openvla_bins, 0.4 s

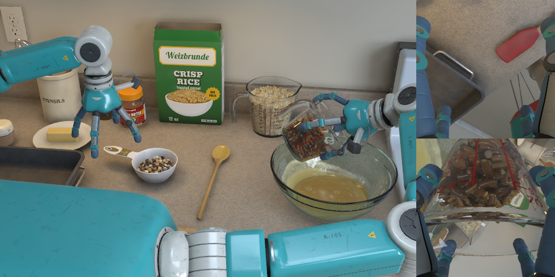R 245 -24 1159, -69 17 71, -11 -99 13, 108, tips 0 -62 124, 60 0 124, 0 59 123, -62 0 123. L -228 -7 1204, 2 85 53, 99 8 -15, 126, tips 0 73 123, 73 0 123, 0 -73 123, -73 0 123. Camera 811, -2 -85 -53

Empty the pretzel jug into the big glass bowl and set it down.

128 128 128 129 128 129 188 128 128 128 128 128 128 128 129 129 128 128 129 128 128 128 128 128 128 255 128 128 128 128 128 128 128 128 128 128 128 128
